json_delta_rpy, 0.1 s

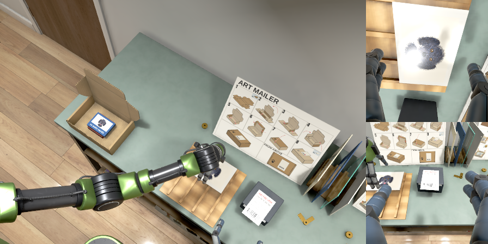R 471 -377 1042, 91 0 -41, 4 -100 8, 116, tips 0 -67 145, 12 66 146, -12 66 146. L 673 -156 875, 0 0 -100, 100 1 0, 126, tips 0 75 145, 12 -74 146, -12 -74 146. Base. Camera 227 -335 2207, 36 26 -90, 58 -81 0

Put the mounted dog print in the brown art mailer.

{"left": {"position": {"x": 0.3, "y": 0.3, "z": -9.6}}}
